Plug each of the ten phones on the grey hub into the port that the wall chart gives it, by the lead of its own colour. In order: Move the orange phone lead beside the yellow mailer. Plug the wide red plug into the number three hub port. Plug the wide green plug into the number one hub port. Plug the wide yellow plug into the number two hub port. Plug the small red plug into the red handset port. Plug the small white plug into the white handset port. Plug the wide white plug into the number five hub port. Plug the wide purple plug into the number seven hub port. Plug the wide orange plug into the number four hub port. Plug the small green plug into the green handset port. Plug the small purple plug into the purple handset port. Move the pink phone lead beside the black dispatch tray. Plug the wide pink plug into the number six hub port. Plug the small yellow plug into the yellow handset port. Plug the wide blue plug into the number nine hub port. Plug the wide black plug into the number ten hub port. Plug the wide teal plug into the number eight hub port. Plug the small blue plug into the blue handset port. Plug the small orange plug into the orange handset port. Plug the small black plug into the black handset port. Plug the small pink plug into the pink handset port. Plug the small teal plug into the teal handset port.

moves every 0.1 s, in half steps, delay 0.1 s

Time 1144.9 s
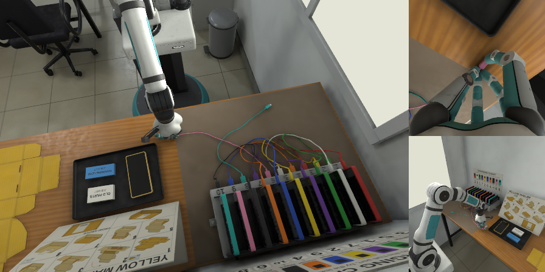C567 R463689332497600499513502599002t500495649i536489647m510511648r498507650l490499652e442566411

Rt500511495i491503497m492492494r506488493l515503491
Rl515503492
Rt500510495m493493495l517503492
Rt500510495i490503497m492492495r507487493l518503491
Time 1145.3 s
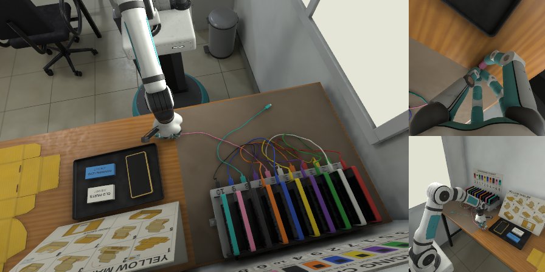C567 R464689332497600498513502599000t500498648i535489646m509509646r497506650l489499651e442566411

Rt500511494i489503496m492491493r508486491l519504489
Rt500512494i488504496m491490493r509484491l521504489
Rr510484490
hold
hold
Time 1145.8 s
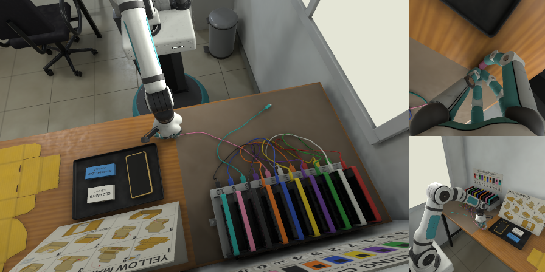C567 R463689332498600498513502599000t500499648i534489646m508509646r497506650l489499651e442566411

Ri488504496
R497512505
hold
R497510505
R497508505
R499498504502498508500
R499486504499498515500
